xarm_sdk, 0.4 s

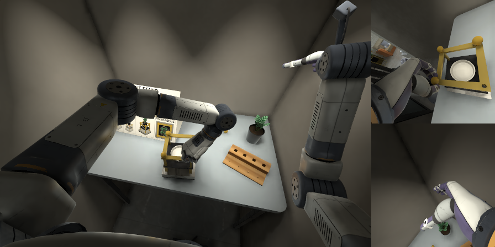R 678 -270 1321, 74 34 -57, 42 -91 0, 96, tips 15 -12 123, 21 106 124, 4 106 125, -13 107 122, -28 104 102. L 443 51 1009, 0 0 -100, 63 -77 0, 18, tips 15 -29 124, 24 -63 125, 6 -62 125, -10 -42 59, -22 -40 53. Base. Camera 127 15 1569, 65 13 -75, 19 -98 0
right.set_servo_cartesian([678.1, -270.2, 1321.1, 179.9, -55.1, 24.9])
right.set_gripper_position(850)
right.move_thumb(15.0, -12.1, 123.1)
right.move_index(21.1, 105.7, 124.2)
right.move_middle(4.0, 106.3, 125.3)
right.move_ring(-12.5, 106.7, 121.6)
right.move_little(-28.1, 104.4, 102.2)
left.set_servo_cartesian([442.6, 50.9, 1009.0, 179.8, 0.1, 39.4])
left.set_gripper_position(160)
left.move_thumb(14.9, -29.0, 124.3)
left.move_index(24.2, -62.7, 125.2)
left.move_middle(6.1, -61.6, 125.3)
left.move_ring(-9.6, -41.7, 59.0)
left.move_little(-21.6, -40.4, 53.2)
base.move(0.0, 0.0, 0.0)

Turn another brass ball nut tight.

right.set_servo_cartesian([678.4, -270.8, 1320.8, 179.8, -55.0, 25.0])
right.move_thumb(14.9, -12.0, 123.1)
right.move_index(21.1, 105.6, 124.3)
right.move_ring(-12.6, 106.7, 121.6)
left.set_servo_cartesian([442.7, 50.8, 1010.0, 179.9, -0.1, 44.4])
left.set_gripper_position(170)
left.move_thumb(14.9, -27.9, 124.1)
left.move_index(24.3, -64.2, 125.6)
left.move_middle(6.1, -63.1, 125.3)
left.move_ring(-9.6, -42.2, 59.1)
left.move_little(-21.6, -40.2, 53.2)
base.move(-0.1, 0.0, 0.0)
